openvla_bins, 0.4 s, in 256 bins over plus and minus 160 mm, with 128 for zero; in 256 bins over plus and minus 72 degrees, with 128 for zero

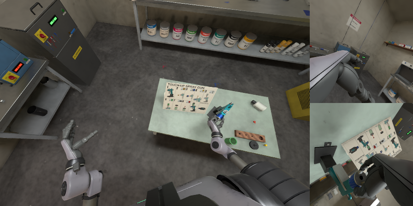R 476 110 772, 72 -64 26, -63 -45 63, 25, tips 14 19 124, 23 73 126, 5 45 63, -12 43 56, -28 40 51. L -341 119 497, 25 -71 66, 91 40 8, 96, tips 15 12 123, 26 -105 124, 5 -106 125, -16 -106 122, -40 -102 103. Base. Head -18 69. Camera 958, 0 -36 -93

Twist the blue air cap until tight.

130 129 128 180 82 145 27 128 127 128 128 128 128 128 128 128 128 128 128 128 128 128 128 128 128 128 128 128 255 128 128 128 128 128 128 128 128 128 128 128 128 128 128 128 128 128 128 128 128
